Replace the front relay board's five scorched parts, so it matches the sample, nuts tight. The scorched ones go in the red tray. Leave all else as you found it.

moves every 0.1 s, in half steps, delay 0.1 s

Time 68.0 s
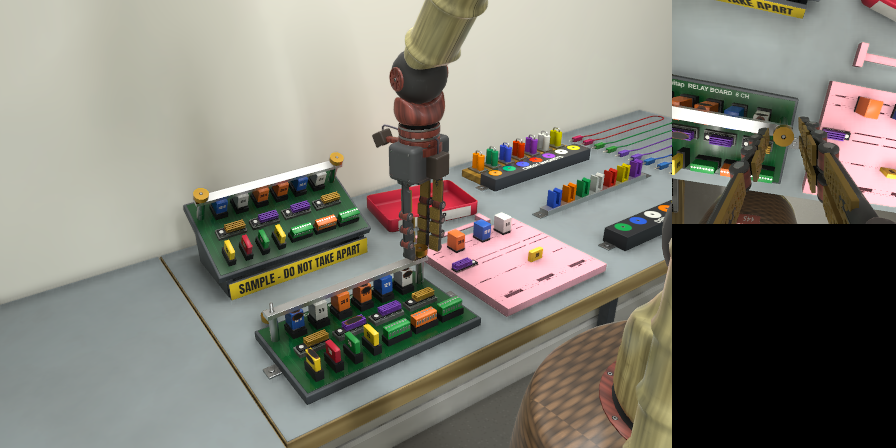C527 R528622470500600500575500566038e561476407

hold
R501498498
hold
hold
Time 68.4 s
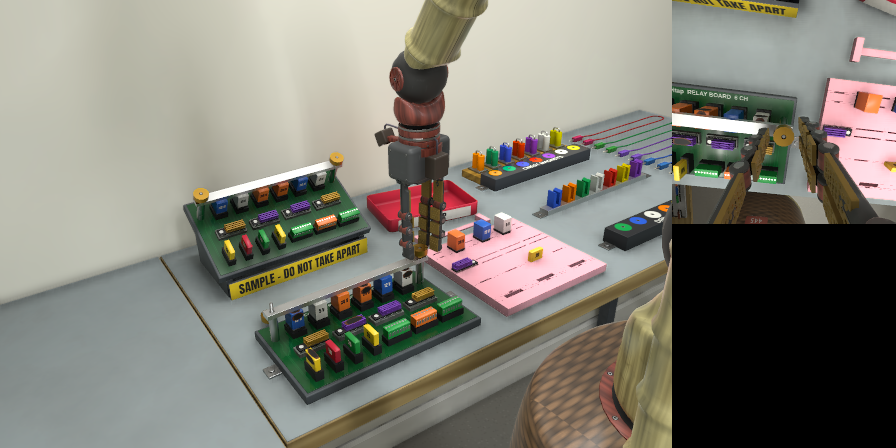C527 R528622470500600500577500564038e561476407

hold
hold
hold
R501496498500500500476
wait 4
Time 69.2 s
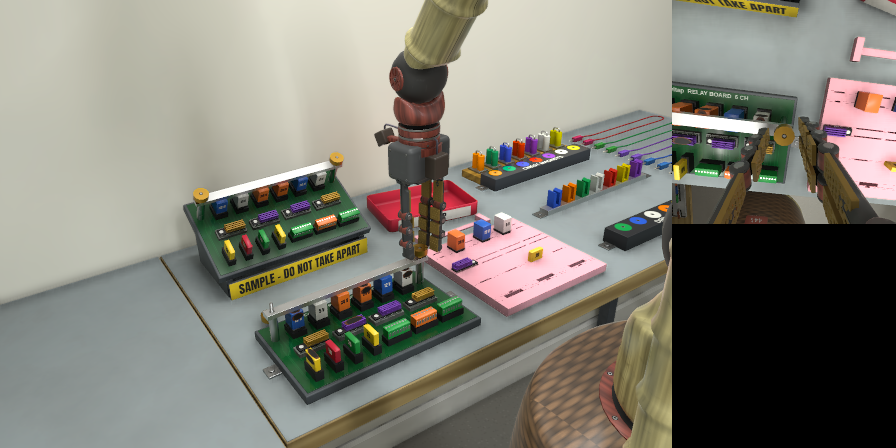C527 R528622469500600500577500564037e561475407

hold
hold
hold
hold
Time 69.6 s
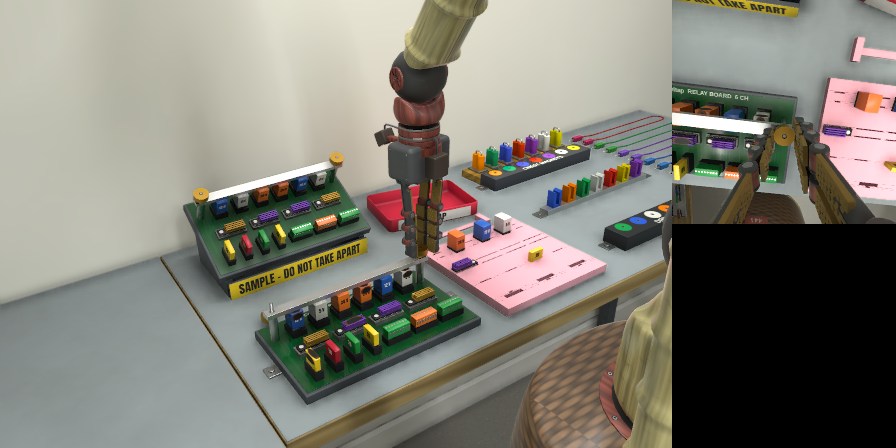C527 R528622469500600500577500564025e561475407

hold
R504498498500474500500
R504498498500430500500
R504498498500396500500
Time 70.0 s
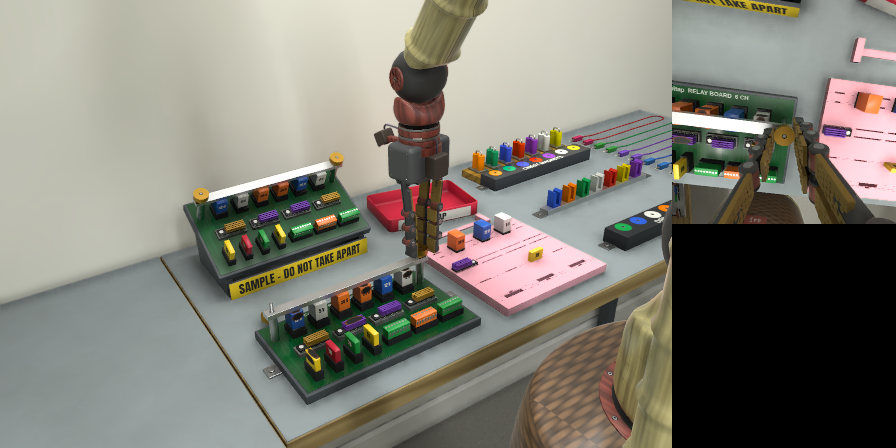C527 R528622469500600500573500568024e561475407

R504498498499382502500
R504498498499380502500
R503498500499380502500
R503498500499380502500
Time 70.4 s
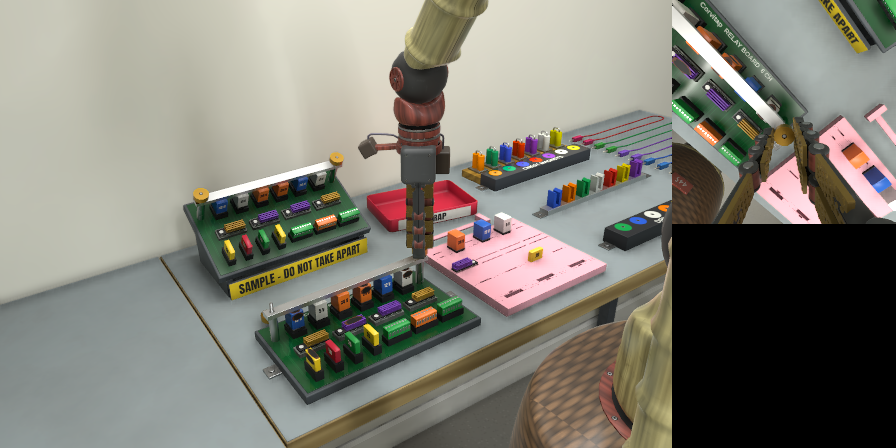C527 R528622469500600500506500600024e561475406

R503498500499380502500
R503498500499380502500
R503498500500380500500
R503498500500380500500
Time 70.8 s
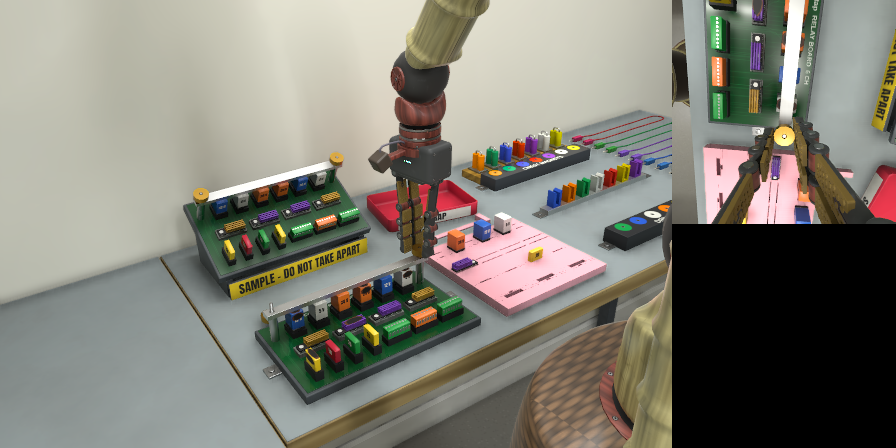C527 R528622469500600500430500572024e561475406

R503498500500378500500
R501498498500378500500
R501498498499380502500
R501498498497380500500
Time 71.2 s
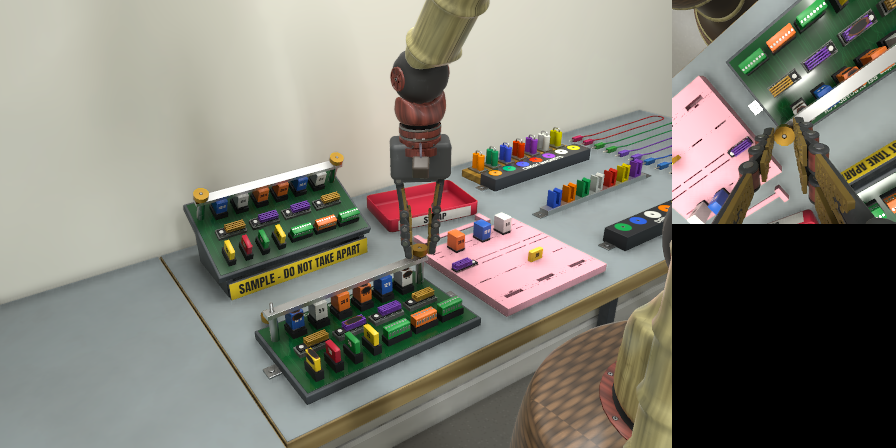C527 R529622469500600500400500507024e561475406

R501498498498380499500
R501498498500380500500
R501496498499380502500
R501496498499380502500
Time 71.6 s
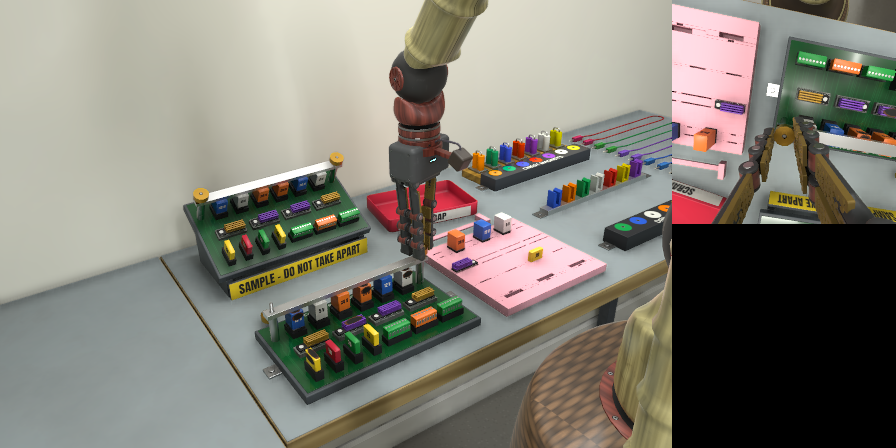C527 R529622469500600500435500424024e561475406

R501496498499380502500
R501496498499380502500
R501496498499380502500
R501496498497380500500
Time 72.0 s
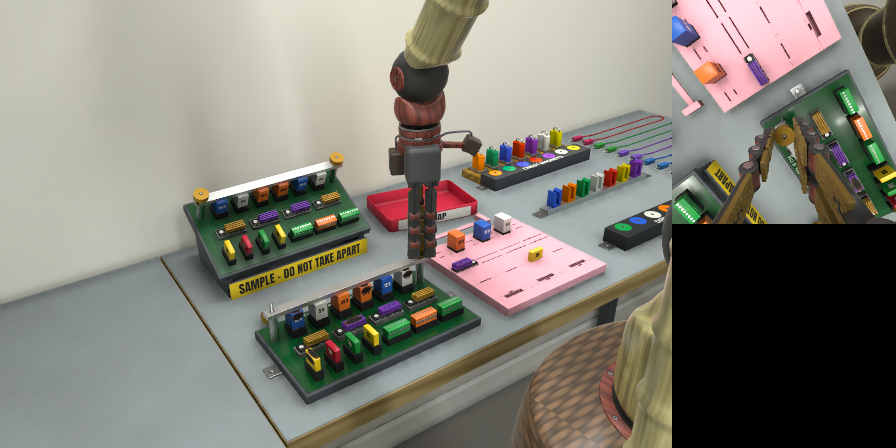C527 R529622469500600500512500401024e561475406

R501496498498380499500
R502496497500380500500
R502496497500378500500
R502496497499378502500
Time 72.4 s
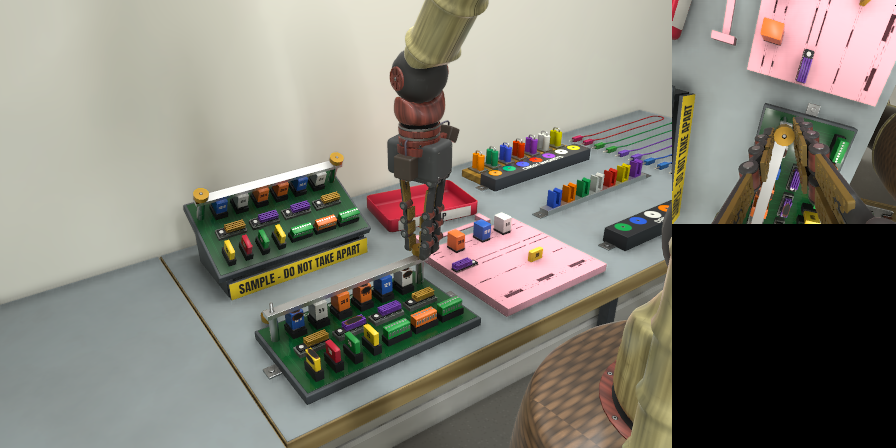C527 R528622469500600500581500442024e561475406

R502496497497380500500
R502496497498406499500
R502496497500448500500
hold
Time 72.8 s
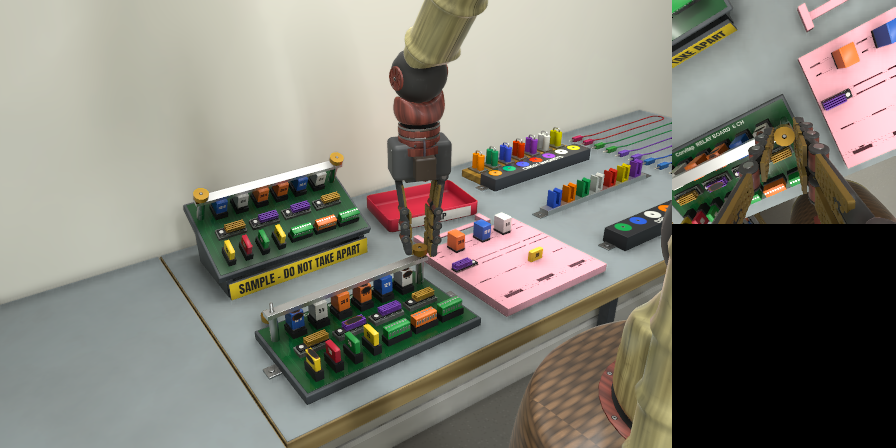C527 R528622469500600500599500516024e561475406

hold
hold
R502496497500502500514
hold
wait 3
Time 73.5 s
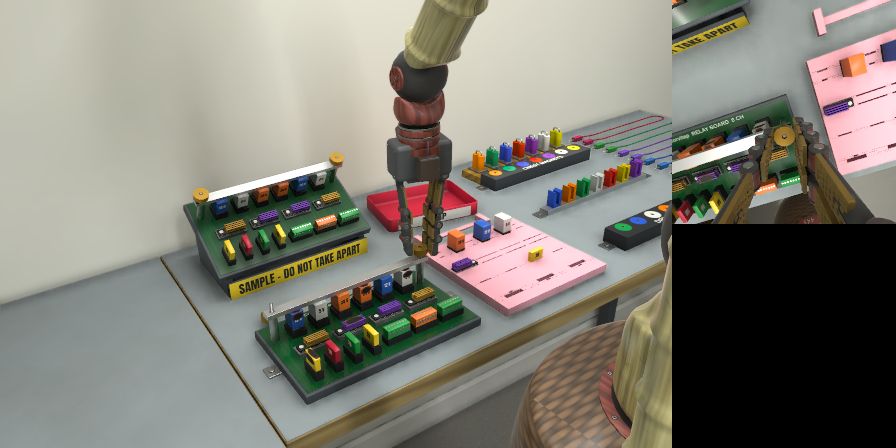C527 R528622469500600500597500524024e561475406

hold
hold
hold
R503498500500524500500
